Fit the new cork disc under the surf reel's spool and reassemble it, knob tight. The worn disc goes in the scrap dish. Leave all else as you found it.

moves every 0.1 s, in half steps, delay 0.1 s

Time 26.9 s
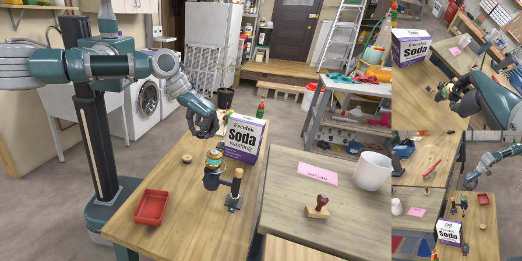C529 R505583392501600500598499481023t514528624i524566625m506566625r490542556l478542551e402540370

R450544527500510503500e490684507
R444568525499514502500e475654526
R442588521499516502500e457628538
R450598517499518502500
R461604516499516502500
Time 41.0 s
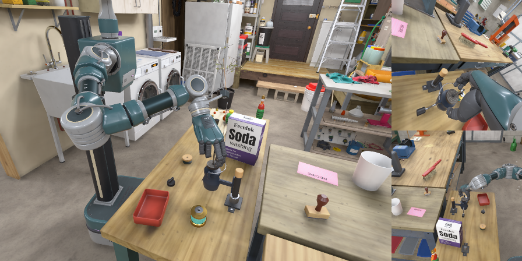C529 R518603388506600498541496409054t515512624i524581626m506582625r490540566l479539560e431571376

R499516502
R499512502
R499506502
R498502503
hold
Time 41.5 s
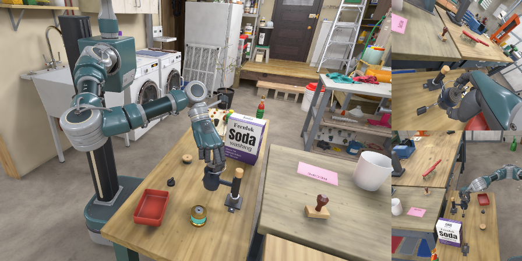C529 R518606388506600498540495409054t515512624i524581626m506582625r490540566l479539560e431571376

hold
Rt500503500i500497500m500497500
Rt500505500i500495500m500495500
Rt500505500m500495500
Rt500504500i500499500m500495500
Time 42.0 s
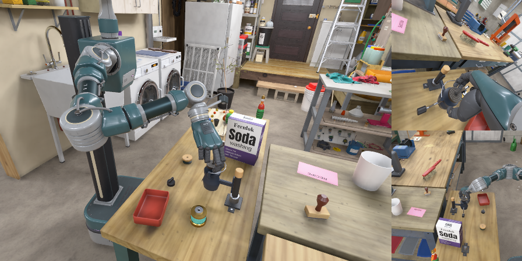C529 R518606388506600498540495409047t515516624i524578626m506578626r490540566l479539560e431571376

Rt500504500m500500499
Rt500504500m500501500
Rt500504500
Rt500504500
Rt500504500
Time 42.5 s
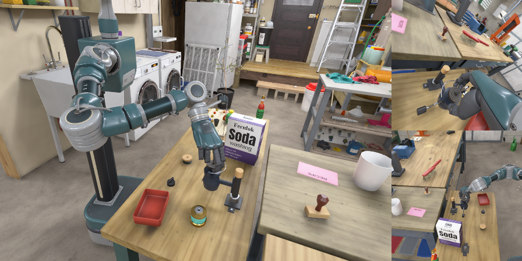C529 R518606389506600498541495409042t515522624i524579626m506579626r490540566l479539560e431571376

hold
Rt500503500
Rt500503500
Rt500503500
Rt500503500
Rt499500500m500498500
Rt500504499i499496500m500496499r500500499l500500499
Rt500508497i499494499m500494498r500500497l500500497
Rt501510497i499493499m500494498
R499496502t501510498m500494499r500500497l501500497
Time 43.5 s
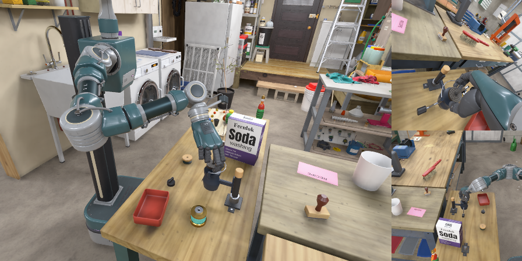C529 R518606389506600498541495409036t515527624i524578626m506578625r490540564l479539558e431571376

R499486502r500500497l501501498
R498470503l501501498
R498454503r500500497l500500498
R499444502l500500498
R498440503r500501497l500500498
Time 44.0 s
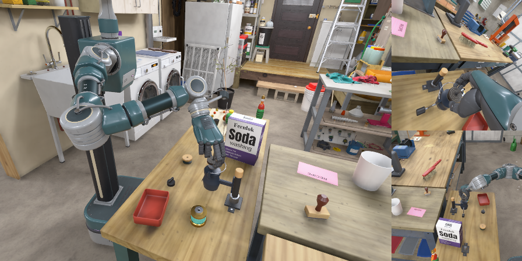C529 R518599388506600498540495409035t516527624i524577625m506578625r490540560l479540555e432569376

R499438504
R499434504r500501498l500501498e512470497
R496430502e508456493
R481438496501500498500e488454489
R464456491502500497500t500510497r500501499l500501499
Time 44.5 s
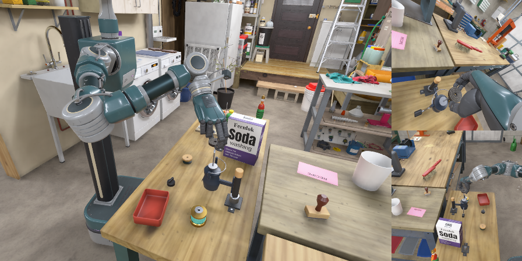C529 R518582388506600498540495409035t516527624i524577625m506578625r490541557l478541552e434560374

R437486480502500494500
R418514473503500492500
R409536472503502492500r500501499
R412552474503502492500
R420564477503502492500
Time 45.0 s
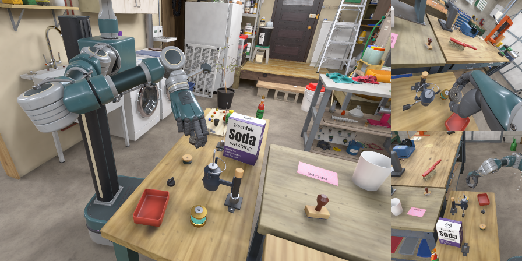C529 R499584382512599500539495408035t515527624i524577625m506578625r490542556l478542551e405550370

R427572478503502490500
R432578477503500490500
R436582479503500492500
R439586482503502492500e448460519
R443586482503502492500
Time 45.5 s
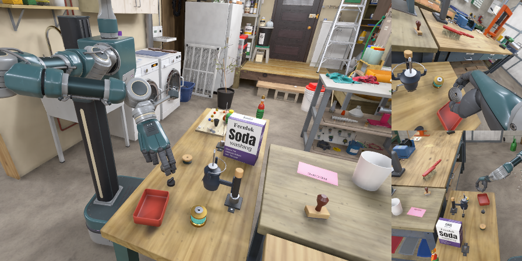C529 R480606375520598503538495407035t515527624i524577625m506578625r490543556l478542551e383534375

R452582484503500492500
R464576488
R481558496
R494538501500502500500
R499518502
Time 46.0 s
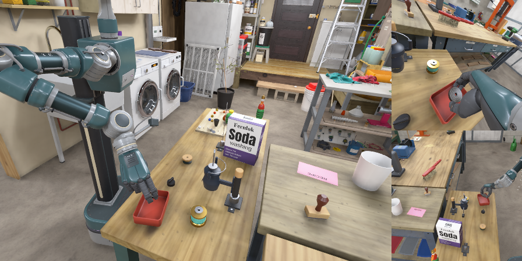C529 R470625372525597505537496407035t515527624i524577625m506578625r490543556l478542551e383534375

hold
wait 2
R500498503
hold
R502498504
hold
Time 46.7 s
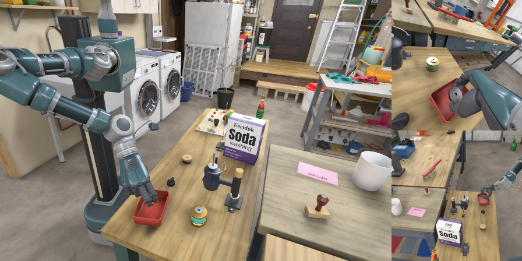C529 R470626372525597505536496407035t515527624i524577625m506578625r490543556l478542551e383534375

hold
Rt502510498
hold
R499502502
R500512500
R501522498
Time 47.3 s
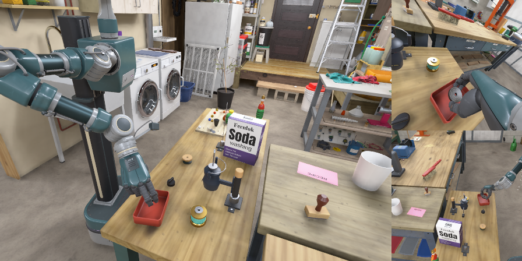C529 R470627372525597505536496407035t516527624i524577625m506578625r490543556l478542551e384535374

R501530498
R501534498
R500530500e504526495
R499520502e491530498
R500510503e493522500
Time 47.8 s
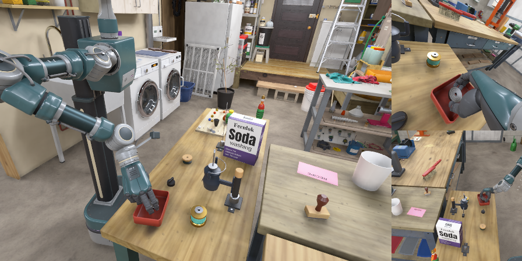C529 R471635372524597505536496407035t516527624i524577625m506578625r490543556l478542551e386541373

hold
hold
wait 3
R497500500
Rt500510498m499495499
hold
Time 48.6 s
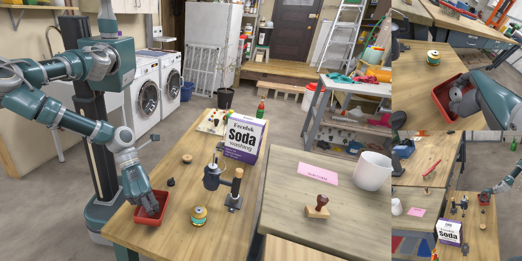C529 R471636372525597505536496407035t516527624i524577625m507577625r490543556l478542551e386542373

hold
Rt500505499i500497500m500498500e494506501
R499500502500498500500t501500500i501500500m501500500
Rt500499500i500501500m501501500
R499498502t500498500i500502500m500502500
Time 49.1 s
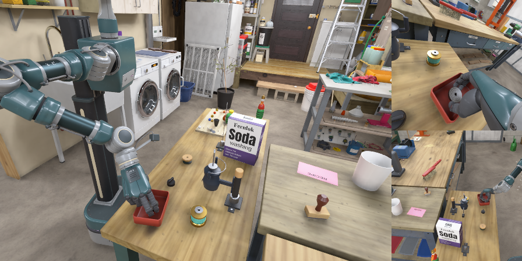C529 R471636372525597505537496407037t516526624i524578625m507578625r490543556l478542551e385542373

R500486503t500498500i499502500m500502500
R500468503t500497500i500503500m500503500
R500448503498502499500t499489500i500506500m500506500r500500503l501498502
R501434506t499489500i500504500m500504500r500499504l500499503
R508436523500500500500i500501500m500501500r500498507l501498506
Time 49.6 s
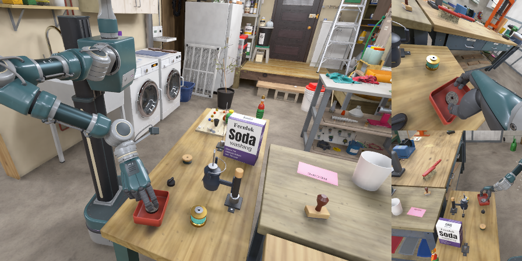C529 R471626372525597505536495407052t515517624i524584625m506584625r490542558l478540553e380539375

R518448543499500504500t500496500i500498500m500498500
R532470571498500506500t500498500r500500504l500499502
R542490594497500508500r500500502l500500502
R548500603497500510500i500499500m500499500r500500502
R548502606497500510500
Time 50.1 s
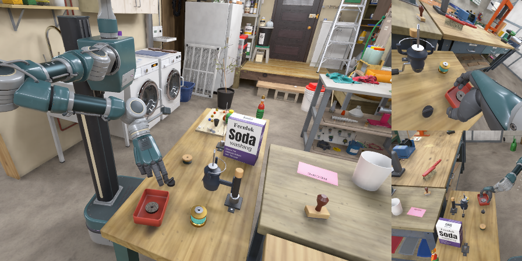C529 R479619391519598503537496407054t515513624i524582625m506582625r490541564l478539558e394547371

R547500608497500508500r500500502l500500502
R546500609497500508500e640560507
R544502608497502510500e647550520
R544502605497502510500l501500500e644550538
R541506603498500509500e633538549
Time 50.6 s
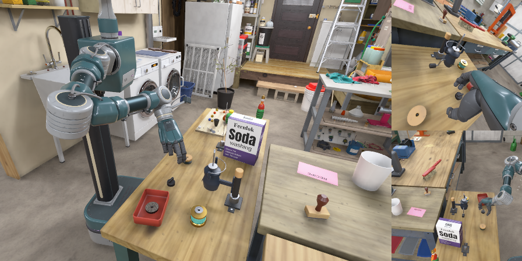C529 R492619419511599499536496407054t515512624i524582625m506582625r490541566l478539560e433563375

R534512595498500509500e622514554
R523522570498500506500e589498544
R509534542498498503500e553496532
R500538520e526494515
R500532507e512492507
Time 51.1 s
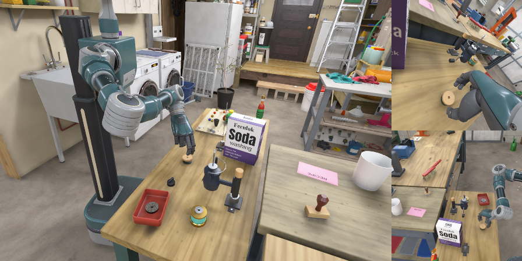C529 R497626435506600497537495407054t515512624i524582625m506582625r490541566l479539559e455564385

R499518502e503492500
hold
hold
hold
R500506500
R501514498e500498500
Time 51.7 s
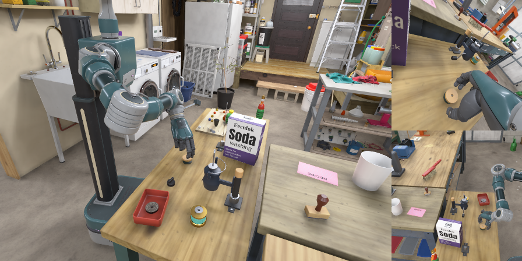C529 R497629435506600498537495407054t515512624i524582625m506582625r490541566l479539559e456564385

R498520499e504490501
R499520502e506492502
R499516502
R499514502
R499508502
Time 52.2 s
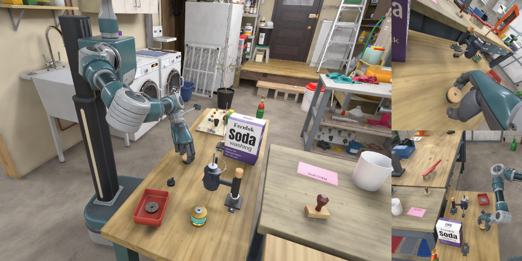C529 R497634434506600498537495407054t515512624i524582625m506582625r490541566l479539559e457563386

hold
hold
Rt500503500i500497500m500497500
Rt500505500i500495500m500495500
Ri500495500m500495500
Rt500504500i500495500m500498500
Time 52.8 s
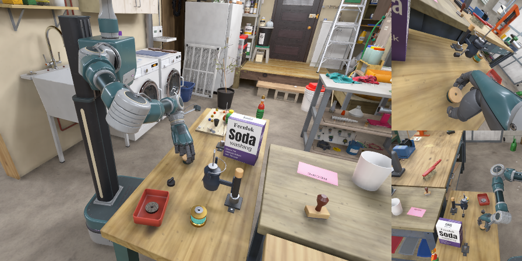C529 R497634434506600498537495407047t515516624i524578626m506579626r490541566l479539559e457563386

Rt500504500i499500500m500500499
Rt500504500i500501500m500501500
Rt500504500
Rt500504500
Rt500504500
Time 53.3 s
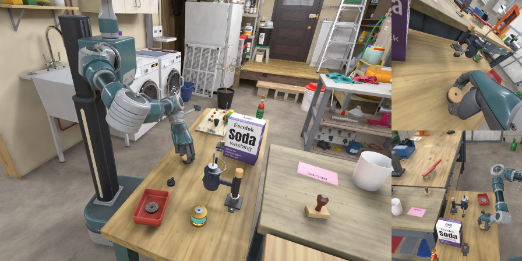C529 R497634434506600498537495407043t515521624i524579626m506580626r490541566l479539559e457563386

Rt500504500
Rt500504500
Rt500504500
Rt500504500
Rt500499500
Rt500503499i499497500m500497499r500500499
Rt500507498i499495499m500495499r500500497l500500498
R499498502t501511497i499494499m500494498
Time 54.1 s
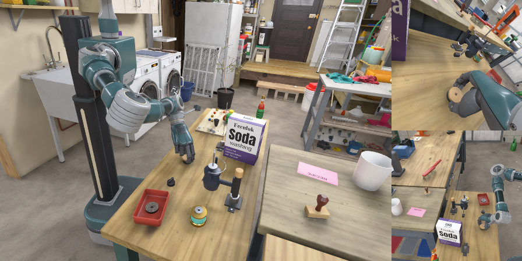C529 R497634434506600498537495407037t515527624i523578626m506579625r490541565l479539559e457563386

R499488502m500494499r500500497l500500497
R498472503i500494500r500500497e504474498
R499454502l501501498e505456496
R501436498t500509498r499500497l501501498e496452489
R505420486l500501498
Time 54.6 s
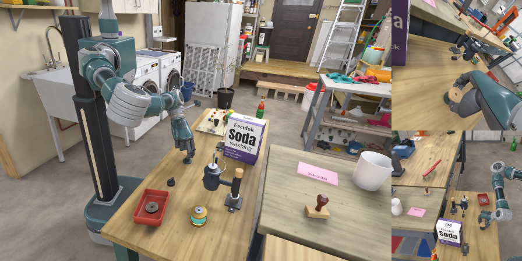C529 R497625434506600498537495407035t515527624i524577626m507578625r490541561l479540555e457556385

R509406474t500510498i499495499r500500497l500500498
R514402465500498500500
R520402457r500501497l500501498
R525408446
R528416436500498500500
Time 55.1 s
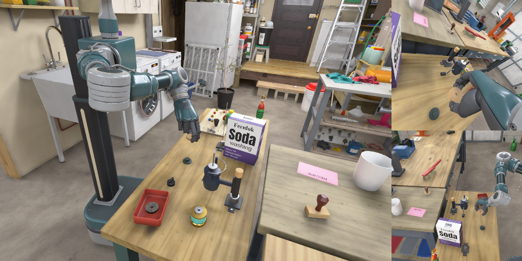C529 R502600423506600498538496408035t515527624i524577625m507578625r490541557l478541552e446544379

R532430427
R537442418498498499500t501510497r500501499l500500499
R540454410498498499500
R539468407
R539484412498498499500
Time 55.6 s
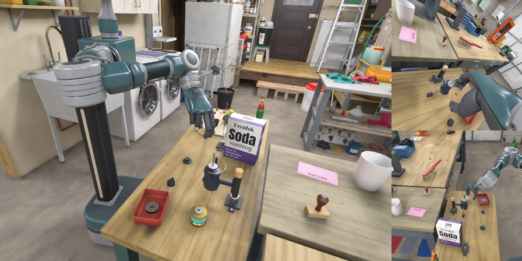C529 R513586400505600498540496408035t515527624i524577625m507578625r490542556l478542551e434541374

R535500424
R520514453
R508522479
R502516497
hold
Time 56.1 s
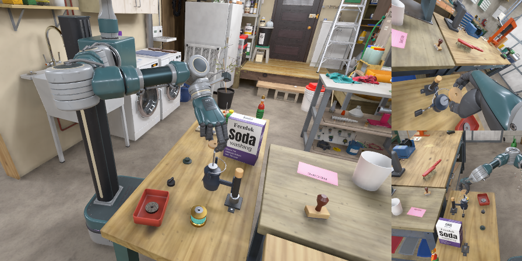C529 R518589388506600498540496409035t515527624i524577625m507578625r490542556l478541551e431542373

hold
hold
R499504502498500499500
R498512499500500497500
R497514500
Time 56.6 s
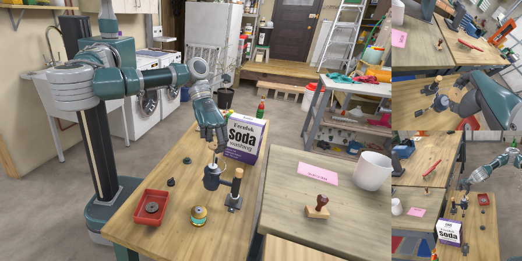C529 R518590388507600498541495409035t515527624i524577625m507578625r490542556l478541551e431543373

R499514502e496496499
R499516504
R498522503
R499534502
R499544502
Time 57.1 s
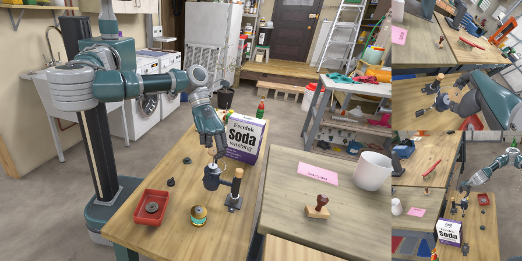C529 R518596388507600498540495409035t515527624i524577625m507578625r490542556l478541551e431544373

R499548502
R498544503
R498532503
R498520503
R499508502t502510498m499495499r500501500
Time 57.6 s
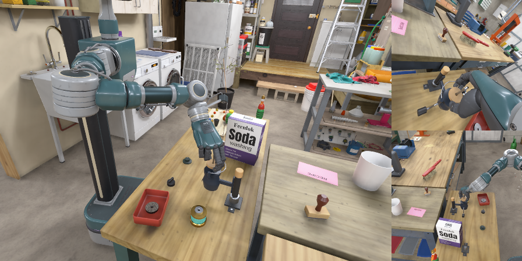C529 R518607388507600498540495409035t515527624i524577625m507578625r490542556l478541551e432546373

hold
hold
Rt501505499i500498500m500497500
R499500502500498500500t499500500i500499500m501500500r500499500
Rt499499500i500501500m501501500
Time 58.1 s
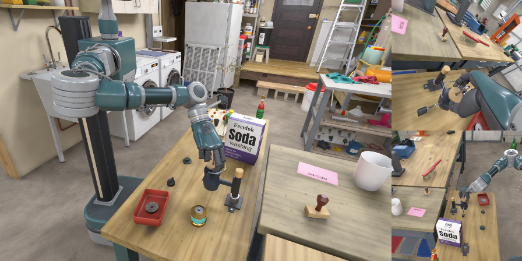C529 R518607388507600498541495409036t516527624i524578625m506578625r490543556l478541551e432547373

R499498502t499498500i500502500m500502500
R498486503t500498500i500503500m500503500
R498468503500502500500t500497500i500503500m500504500
R497448500t500489500i500505500m500506500r500499503l500500502
R499434502t500489500i500503500m500503500r500499504l500499503
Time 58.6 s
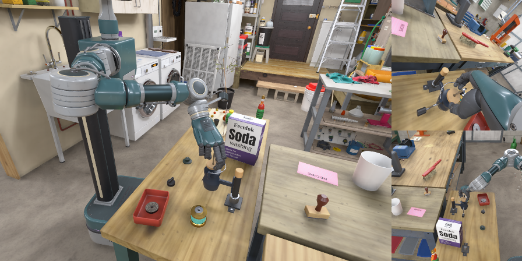C529 R518601388507600498540495409045t515522624i524581625m506583625r490542557l478541551e431545373

R498426503i500501500m499500500r500497505l501497504
R496426499i500498500m500497500r500499506l501498505
R490442480502498494500t500498500l500500503
R481464458505498486500i500499500l500500503
R469498434511498478500r500500502
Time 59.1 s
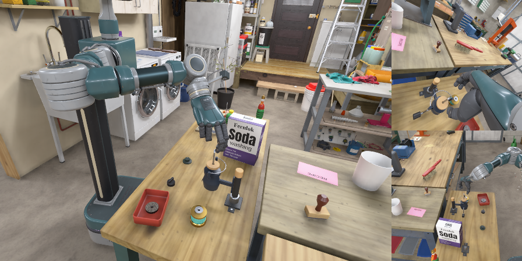C529 R517585383512599500541495409054t515513624i524581625m506582625r490540564l478540557e424543371

R463532420516496472500l500500502
R463562422517496468500l501500502
R468580436518498466500r500500501
R476594452518498466500
R482602461517496468500
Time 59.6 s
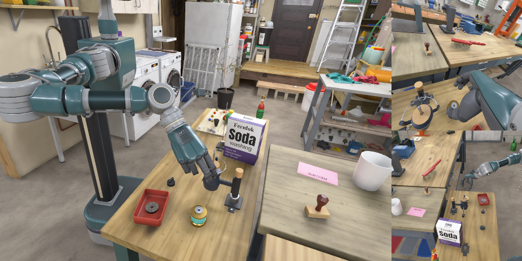C529 R509602365539591517543499410054t515513624i524581625m506582625r490540566l479539560e397550370

R484602471513498472500
R486594479511498478500
R490570493508498486500
R494544501
R498520503501500498500
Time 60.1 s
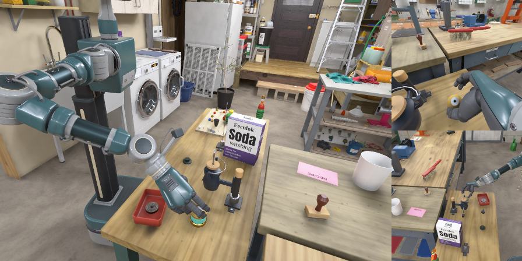C529 R507623361553581526544500410054t515513624i524581625m506582625r490540566l479539560e395551371

hold
R499498502
hold
R499500502t500498500i500502500m500502500
R499510502
R499522502
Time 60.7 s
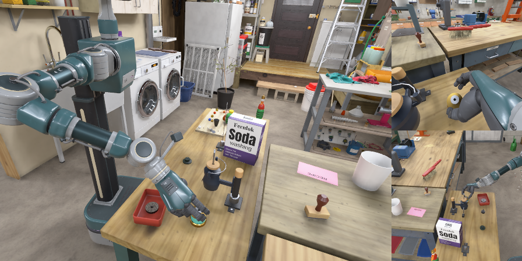C529 R507625361553581526544500410056t515511624i524583625m506583625r490540566l479539560e396551371

R500532503
R499536502
R499530502
R499522502
hold
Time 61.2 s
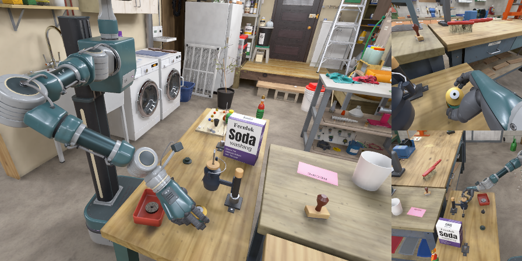C529 R507633360553581526544500410057t515511624i524583625m506583625r490540566l479539560e400552370

R498502503
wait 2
Rt500503500i500497500m500497500
Rt500506500i500495500m500495500
Rm500495500
Rt500505500i500495500m500495500
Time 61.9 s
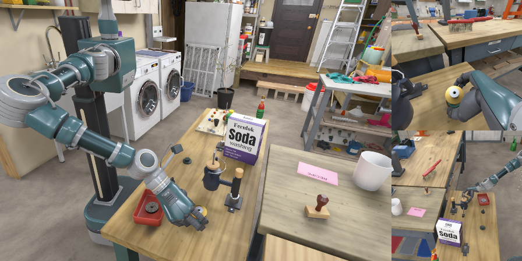C529 R507634361553581526544500410049t515515624i524579625m506579625r490540566l479539560e400552370

Rt500504500i500495500m500495500
Ri500495500m500495500
Rt500503500i500495500m500495500
Rt500499500i500500499m500495500
Rt500502500i500499500m500499500
Rt500507499i500497499m500499499r500500499l500500499
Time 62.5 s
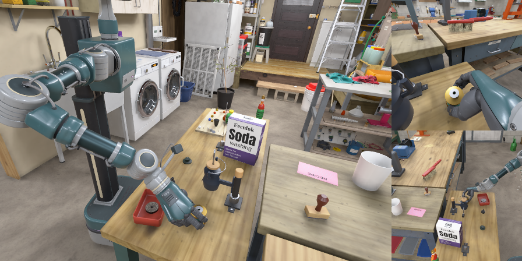C529 R507633361553581526544500410042t515517624i524574625m506573626r490540566l479539560e400552370

Rt501513498i500494499m500497498r500500497l500500497
Rm500496498
R499496502t501512498i499494499m500494499r500500497
R499484502r500500497l501501497
R499468502
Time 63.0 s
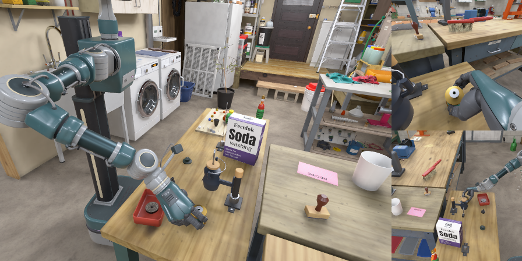C529 R507633361553581526544500410039t515519624i524573625m506573625r491540563l479539557e400552370

R498442503500504500500r500500497
R498418503500508500500r500500497l500500498
R498400506500512500500
R500392507500516500500r499501497l500500498
R502388514500518500500
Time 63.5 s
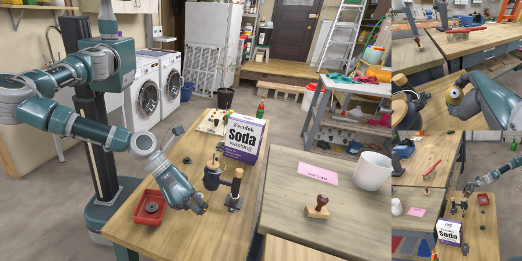C529 R507613361555581522538500407039t515519624i523573625m506573625r491540559l479540553e392550371

R504390521500520500500
R509400532500520500500r500501499l500501499
R516412542500518500500
R520430553500518500500
R523444562501518498500r500502499l500501499
